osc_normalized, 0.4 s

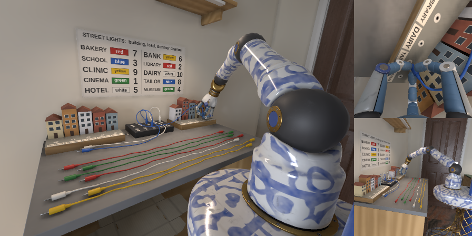R 664 -333 53, 41 5 -91, 91 2 41, 8, tips 0 -11 140, 12 5 132, -11 5 132. Base. Camera -44 341 279, 80 -55 -25, -56 -83 4

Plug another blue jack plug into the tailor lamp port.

[0.008, -0.005, -0.052, 0.000, 0.000, 0.000, 1.00, 0.000, 0.000, 0.000, 0.000, 0.000, 0.000, 0.000, 0.000, 0.000, 0.000, 0.000, 0.000]
